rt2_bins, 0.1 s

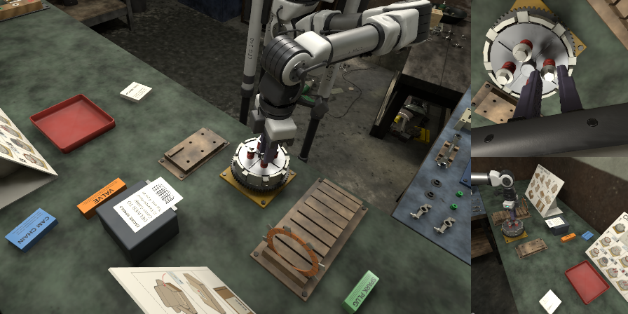R 725 80 118, 0 0 -100, 81 58 0, 21. Base. Camera 1192 152 610, -64 -20 -74, -36 93 7

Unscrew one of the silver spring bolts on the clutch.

0 128 128 128 128 128 86 207 128 128 128
